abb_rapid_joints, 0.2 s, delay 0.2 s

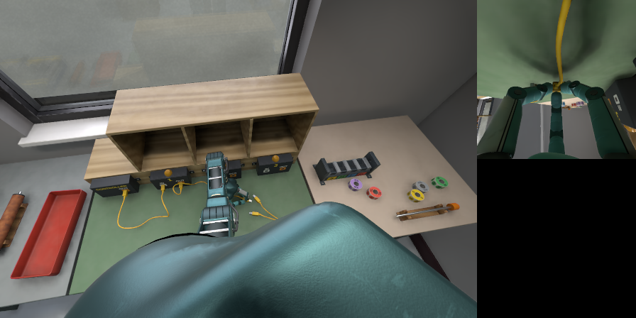R joints 37 25 55 -5 -113 61, 298 -290 38, -50 -42 -76, 16 -90 40, 9, tips 0 -15 152, 14 8 152, -6 4 150. Torso joints 802. Base. Head -43 57. Camera 82 -49 863, 39 -37 -84, -69 -73 0
MoveAbsJ [36.6,25.0,54.9,-5.3,-112.8,61.3], vmax, fine, tool0;
g_MoveTo 8.9;
Set_thumb [0.0,-15.2,151.8];
Set_index [13.6,7.9,151.7];
Set_middle [-6.4,3.7,149.8];
Set_torso [801.5];
Set_base [0.0,0.0,0.0];
Set_head [-43.4,57.2];

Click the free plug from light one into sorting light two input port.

MoveAbsJ [35.5,11.4,85.8,-4.8,-111.4,47.7], vmax, fine, tool0;
g_MoveTo 0.0;
Set_thumb [0.0,-5.8,147.7];
Set_index [2.4,0.7,145.6];
Set_middle [-1.2,0.6,146.7];
